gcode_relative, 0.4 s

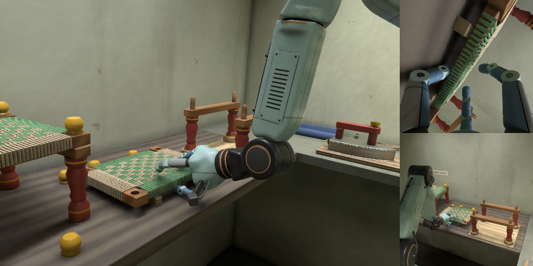R 536 265 51, 92 13 -38, 38 5 92, 55, tips 0 -37 147, 30 18 147, -30 17 146. Base. Camera 24 684 322, 69 -68 -25, -69 -72 5

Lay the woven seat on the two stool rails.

G91 G1 X-7.5 Y-0.9 Z19.4 A2.0 B-13.2 C-0.2 S39.3
M100 (index) -11.0 -5.7 0.7
M100 (middle) 10.6 -5.2 -0.1
